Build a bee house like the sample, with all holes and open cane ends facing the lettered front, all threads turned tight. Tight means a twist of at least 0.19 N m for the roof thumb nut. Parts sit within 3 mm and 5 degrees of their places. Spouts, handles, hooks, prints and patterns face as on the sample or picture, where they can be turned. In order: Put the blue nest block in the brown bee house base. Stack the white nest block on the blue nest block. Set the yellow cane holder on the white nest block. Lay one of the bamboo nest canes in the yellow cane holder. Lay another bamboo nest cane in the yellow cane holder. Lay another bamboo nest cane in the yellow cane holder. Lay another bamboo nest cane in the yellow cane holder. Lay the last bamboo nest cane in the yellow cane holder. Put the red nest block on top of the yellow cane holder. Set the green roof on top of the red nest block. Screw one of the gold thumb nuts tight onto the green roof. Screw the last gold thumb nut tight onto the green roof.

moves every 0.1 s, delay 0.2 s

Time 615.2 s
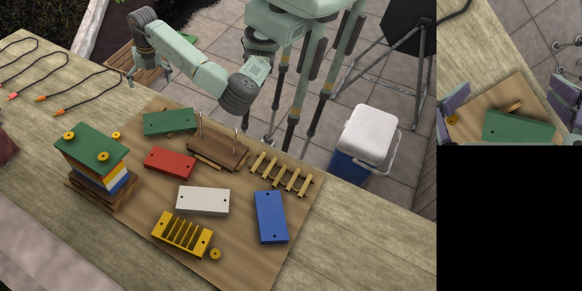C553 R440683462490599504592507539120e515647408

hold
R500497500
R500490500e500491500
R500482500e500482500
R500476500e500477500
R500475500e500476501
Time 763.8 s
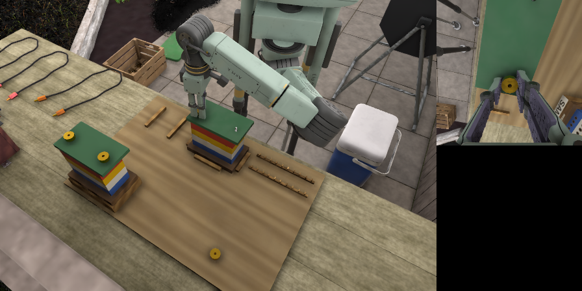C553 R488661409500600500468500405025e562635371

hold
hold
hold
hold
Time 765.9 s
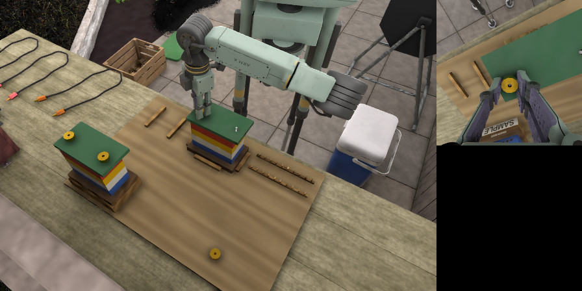C553 R488661409500600500554500416026e571620379

hold
R500500499500502500500
R501500499500514500500
R501500499500529500500e493516490
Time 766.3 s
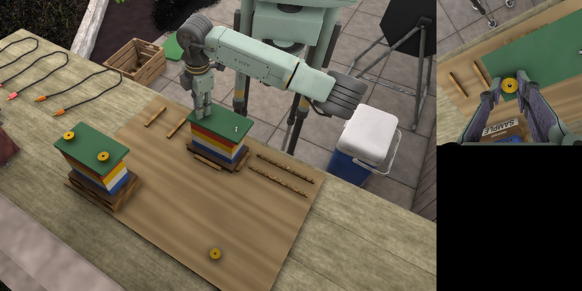C553 R488661409500600500554500416025e571620378

R500500499500543500500
R500500499500550500500
R500500499499548500500e484527486
R499500500500539501500
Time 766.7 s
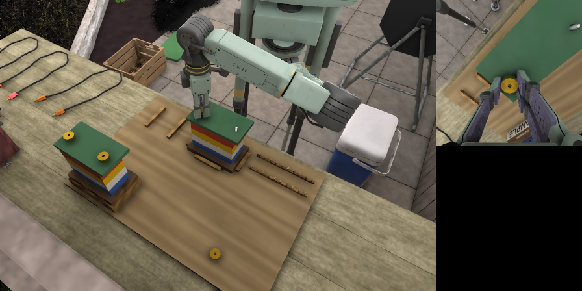C553 R488661409500600501513501401026e568626375

R499500500500524501500
R499500500500510500500
hold
hold
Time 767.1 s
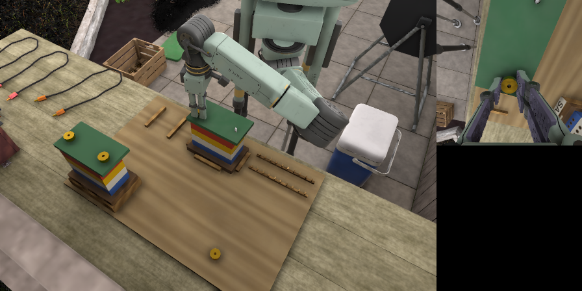C553 R488661408500600500470500405025e563635371

R499500500500503501510
R499500500500503501509
R499500500500502500500
hold
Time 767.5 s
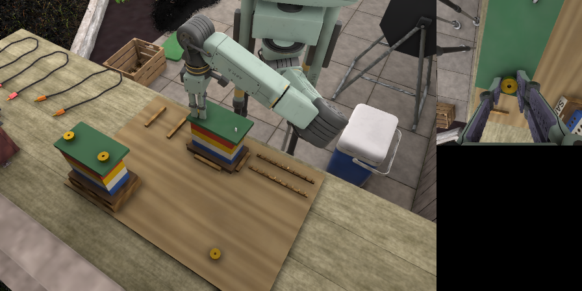C553 R488661408500600500468500405028e562635371

hold
hold
R501497500500497500500
R502493500500493500500
R505488499500484500500
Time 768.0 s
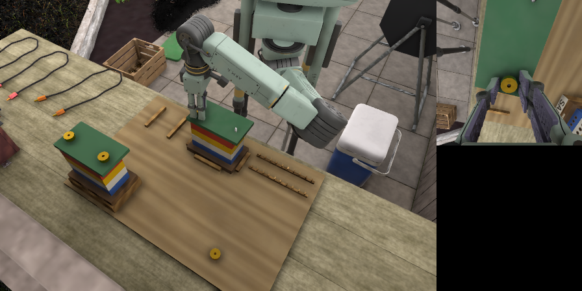C553 R488661408500600500468500405034e562636370

R508487496500475500500
R510489487500466500500e526479513
R510493478500460500512e530480515
R508499468500458500500e528486514
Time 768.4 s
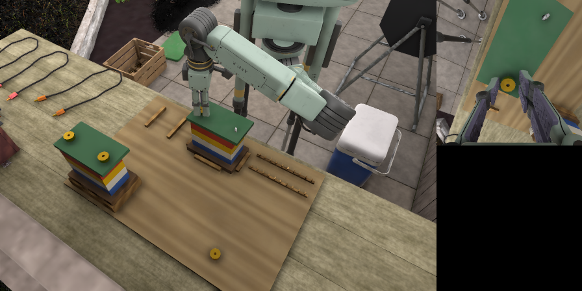C553 R490657407500600500495500400034e566631373

R506503461500457500500e524490512
R505506454500457500500e520491511
R504507450500457500500e516491510
R504509449499458500500e511491509
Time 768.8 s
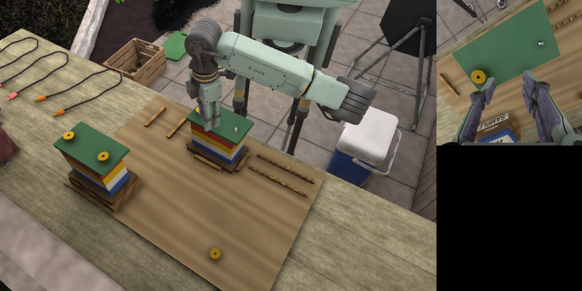C553 R493656393500600501554500416046e577624378

R503510447499457500500e506492507
R503511446499457500500e502494504
R503511446499457500500e497507495
R503513449499458500500e494510492
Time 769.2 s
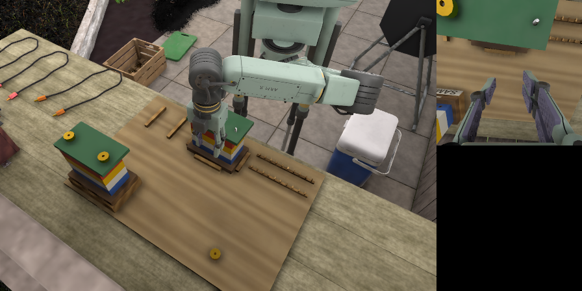C553 R495660371500600501593500464046e582621382

R502515450499458500500e493506494
R503517451499457500500
R503519451499456500500
R502521454499458500500
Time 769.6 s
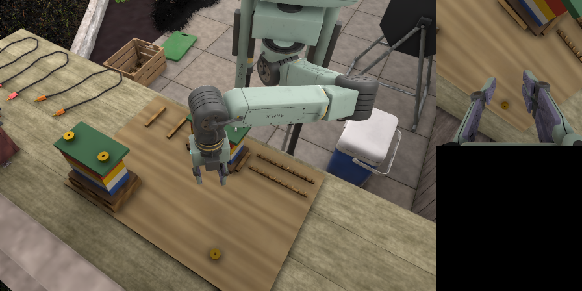C553 R496666349500600501597500526046e580623380

R502524455499457500500
R502527458499457500500
R502529460499458500500
R502529465499463500500
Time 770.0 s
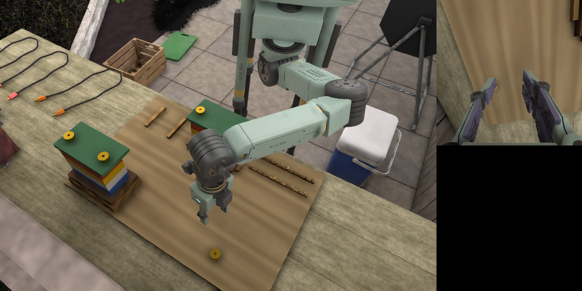C553 R498675330500600501563499578046e575625377

R501527471499469500500
R500520481499479500500
R500513489499488500500
R499505496499495500500
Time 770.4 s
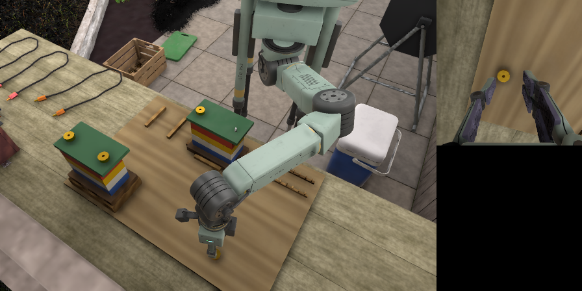C553 R499686316500600501517499599046e569630373

R499502499
hold
hold
R500502500
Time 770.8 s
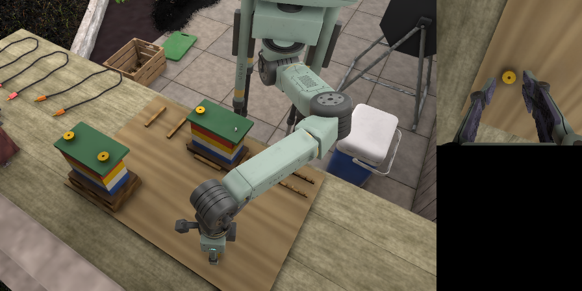C553 R499689314500600500509500600046e567631373

R500505500
R500510500
R500514500
R500516501
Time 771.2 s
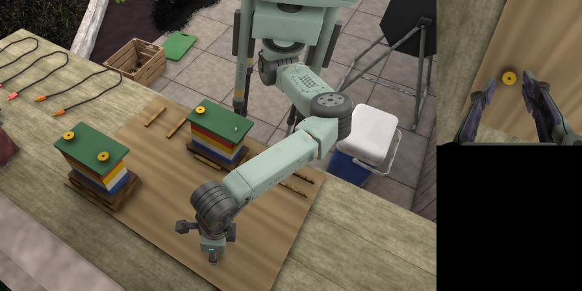C553 R499690314500600500510500600046e568632372

R500515501
R500510500
R500506500
hold
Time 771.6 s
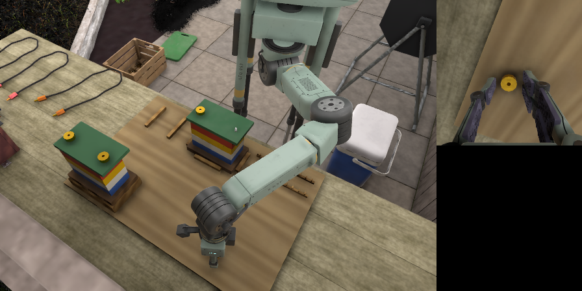C553 R499696314500600500510500600046e568635372

R500501500
R500500500500500500460
R500500500500500500460
R500500500500500500460
R500500500500500500460
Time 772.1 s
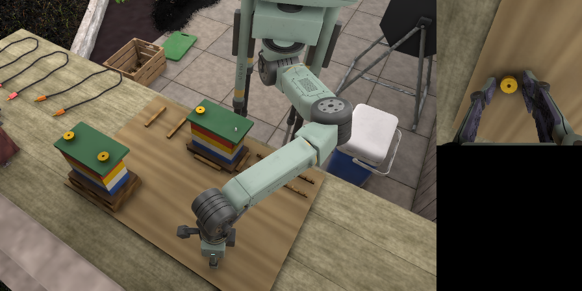C553 R499697314500600500510500600046e569635372

hold
hold
hold
hold
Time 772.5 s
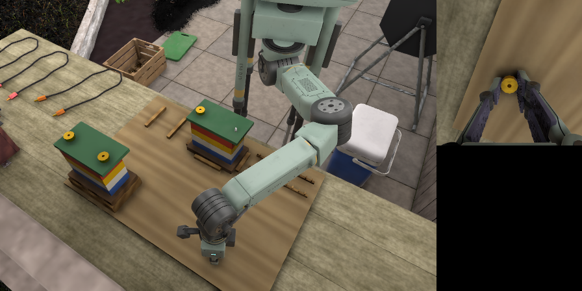C553 R499697314500600500510500600026e569635372

hold
hold
hold
hold
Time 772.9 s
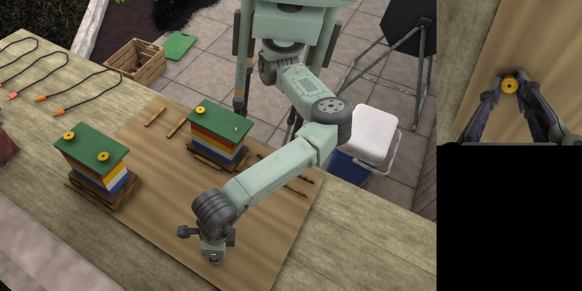C553 R499697314500600500510500600025e569635372

R500496503500497500500
R501490507500493500500
R503481515500484500500
R505474524500474500500e516486509
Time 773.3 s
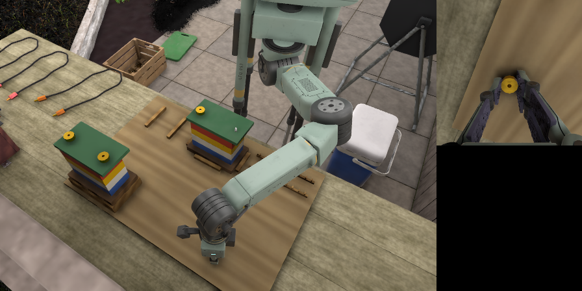C553 R499697314500600500508500600025e569635372

R506471533501464501500e523493509
R506472539501459500500e524494510
R507473542501456500500e523494510
R506473543501455500500e521489512
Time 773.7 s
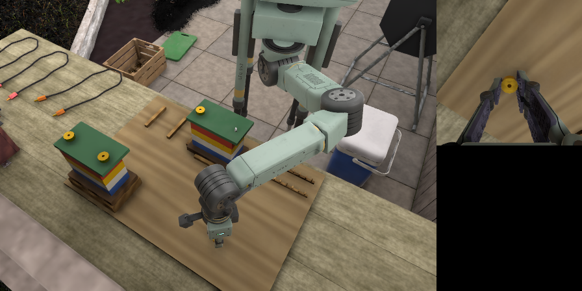C553 R500687324500600499474500597025e575630375

R507474543501455500500e519490512
R506473544501455500500e517493511
R506472546501455500500e516491513
R506471547502454500500e514488513
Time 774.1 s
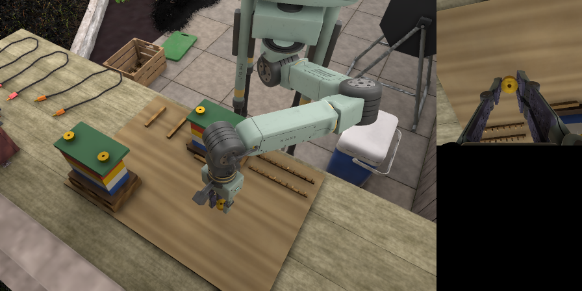C553 R503676342500600499421500561025e585626380

R506473546502455500500e513487514
R506476545501454500500e511490512
R506480544501454500500e510492511
R506482542501455500500e509494509
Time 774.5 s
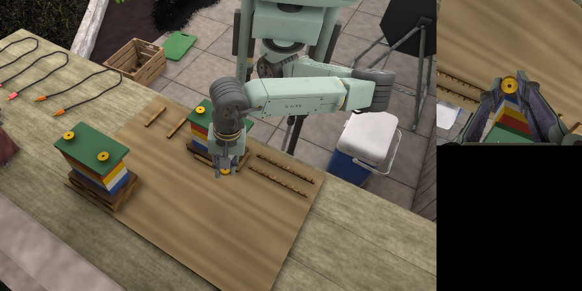C553 R506665361499600499400499500025e592621386

R505485541501454500500e508496508
R505489539501455500500e508490513
R505493535502459500500e507491511
R505495530502465500500e507490512
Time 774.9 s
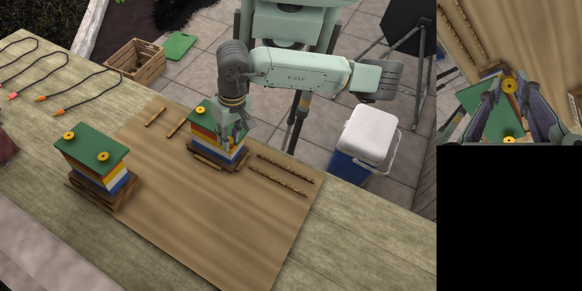C553 R509657378500600499421499439025e596618390

R503498521501475500500e506490512
R501499513501485500500
R500500505501493500500
R500500501
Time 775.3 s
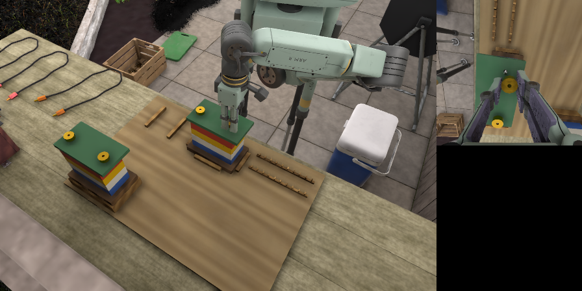C553 R511655391500600499460499408025e599614396

hold
hold
R501500499
R503501498
R505503498
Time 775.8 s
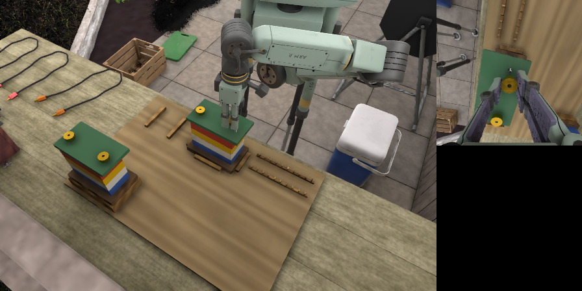C553 R511655392500600500466500406025e599612397

R507504497
R507506497
R505507498
R503507499
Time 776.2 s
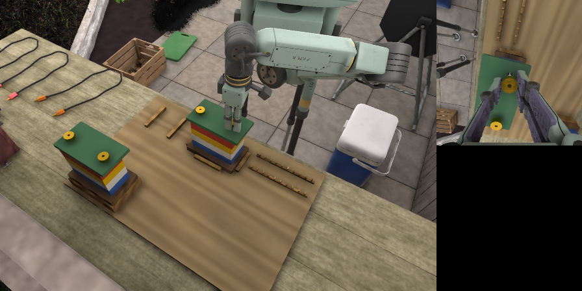C553 R513656391500600500466500406025e601614398

R501506499
R500504500
R500502500
hold
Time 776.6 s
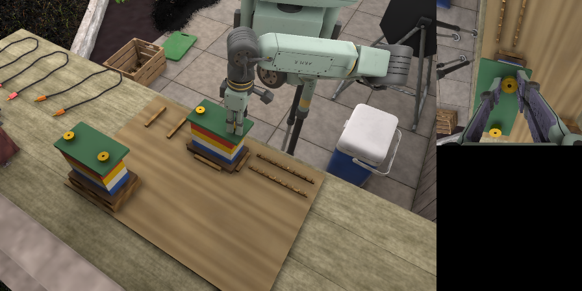C553 R514659391500600500466500406025e603615398

R500500500
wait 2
R500502500
R500503500499503500500
R500502500499516500500
R500500500500533500500e497524480
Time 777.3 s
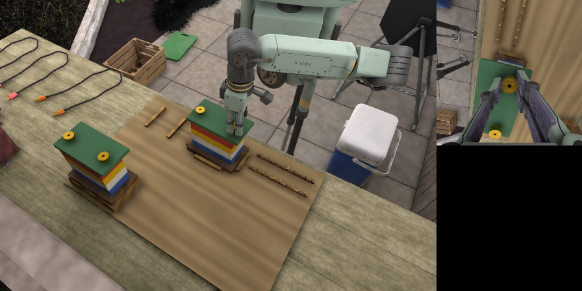C553 R514660391500600500466500406025e603615398

R500500500500547500500
R500500500500556500500
R500500500500560500500e494521484
R500500500500562500500e498508494
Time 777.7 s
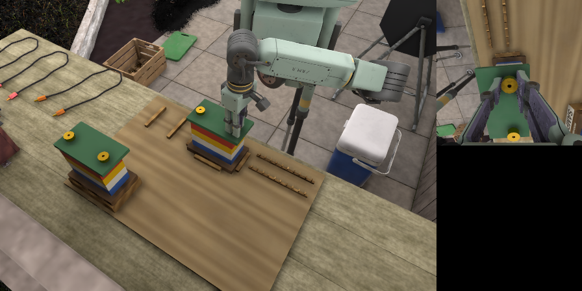C553 R514661391500600500430500428025e601624391

R500500500500560500500e501500500
R500500500500560500500e501499501
R500500500500561500500e502498502
R500500500500560500500e501498502
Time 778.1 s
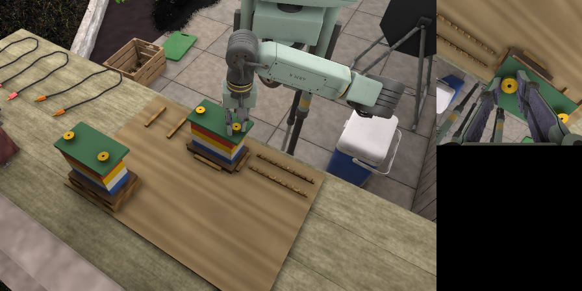C553 R514661391500600500400500507025e599629387

R500500500500560500500e501499501
R500500500500561500500e501500500
R500500500499562500500e500501499
R500500500500561500500e500503498
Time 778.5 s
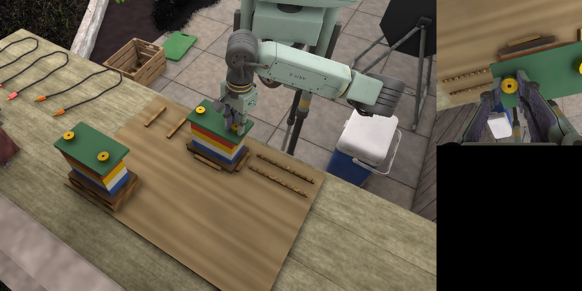C553 R514661391500600500442500581025e599628387

R500500500500561500500e500503498
R500500500499561500500e500502499
R500500500500561500500e501499501
R500500500500561500500e502498502
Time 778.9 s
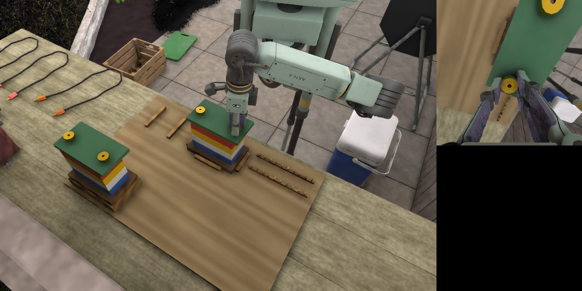C553 R514661391500600500527500596025e599629387

R500500500499560500500e502498502
R501500500500561500500e501500501
R501500500500560500500e502500501
R501500500499560500500e501501500
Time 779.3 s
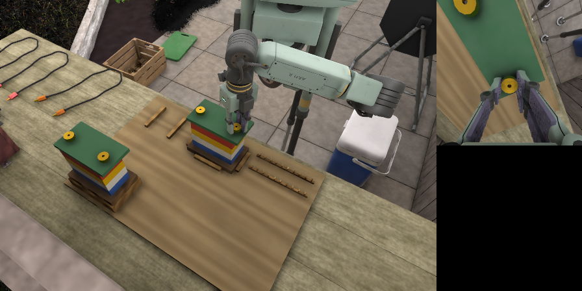C553 R514661391500600500592500540025e599629387

R501500500499561500500e501502499
R501500500500561500500e502498502
R501500500500562500500e499505497
R501501500500561500500e497511493
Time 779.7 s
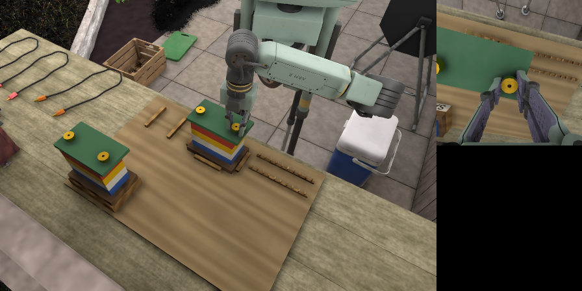C553 R514661391500600500590500456025e599629387

R500500500500554500500e496513491
R500501500500542500510
R500501500500526500509e495512492
hold
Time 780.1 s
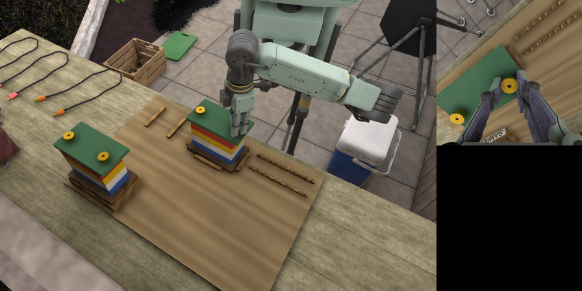C553 R514661391500600500526500404025e598632385

hold
R500499500500497500500
R500500500500483500500
R500500500500467500500
